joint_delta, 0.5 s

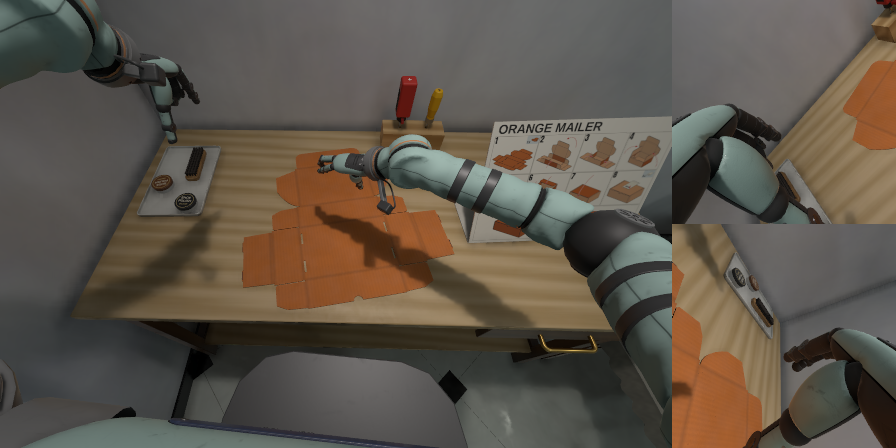R joints 62 32 -64 85 67 -35 -7, 554 40 168, 40 18 -90, 22 94 28, 81, tips 13 -10 103, 18 89 104, 3 90 105. L joints 64 84 -42 120 98 -91 80, 481 290 368, 0 0 -100, -100 0 0, 61, tips 13 11 103, 13 -89 104, 5 -37 62. Torso joints 288. Base. Head 5 52. Camera 109 8 653, 54 5 -84, 9 -100 -1

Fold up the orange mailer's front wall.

R386495582419703343714500t500500500i500500500m500500500 L500500500499500500499500t500500500i501500500m500500500 E499499
